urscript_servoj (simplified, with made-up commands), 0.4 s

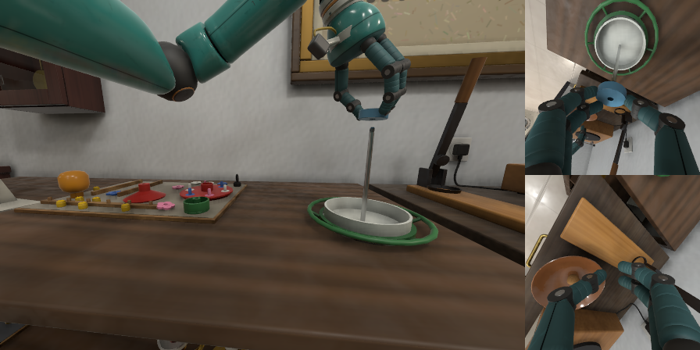R joints 130 66 -101 63 -56 68 134, 694 -243 160, 25 31 -92, 37 85 39, 15, tips 0 -17 145, 12 16 147, -12 16 147. L joints 106 53 -41 104 -93 95 125, 540 52 210, 27 -33 -90, 62 78 -10, 31, tips 0 24 145, 12 -27 147, -12 -21 146. Torso joints 369. Base. Head 31 10. Camera 173 48 148, 84 51 -17, 52 -85 0
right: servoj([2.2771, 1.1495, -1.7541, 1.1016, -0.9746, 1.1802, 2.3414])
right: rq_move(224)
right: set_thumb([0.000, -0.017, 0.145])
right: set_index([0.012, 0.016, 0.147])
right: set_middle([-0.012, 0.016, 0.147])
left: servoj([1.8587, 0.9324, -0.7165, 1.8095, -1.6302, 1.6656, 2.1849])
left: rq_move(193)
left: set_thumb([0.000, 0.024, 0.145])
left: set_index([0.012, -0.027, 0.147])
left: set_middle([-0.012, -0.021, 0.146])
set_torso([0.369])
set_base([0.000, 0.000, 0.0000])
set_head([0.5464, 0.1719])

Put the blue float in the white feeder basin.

left: servoj([1.7965, 0.9603, -0.6890, 1.8608, -1.6501, 1.5973, 2.1951])
left: rq_move(222)
left: set_thumb([0.000, 0.014, 0.142])
left: set_index([0.012, -0.013, 0.143])
left: set_middle([-0.012, -0.015, 0.144])
set_head([0.5443, 0.1719])
